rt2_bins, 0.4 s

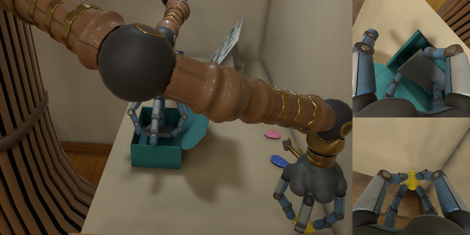R 808 -379 70, 4 0 -100, 91 -41 3, 41, tips 0 -26 178, 29 0 179, 0 34 180, -27 -2 178. L 426 -87 102, -1 -37 -93, -100 3 0, 90, tips 0 59 178, 115 0 177, -1 -50 178, -122 0 175. Base. Camera 505 -939 689, -2 85 -53, 100 5 3

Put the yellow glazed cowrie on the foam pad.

0 123 130 137 129 127 126 221 128 128 128 128 128 128 128 128 128 128 128 128 127 128 128 128 128 128 157 128 131 129 128 128 128 129 123 130 128 128 128 128 128 128
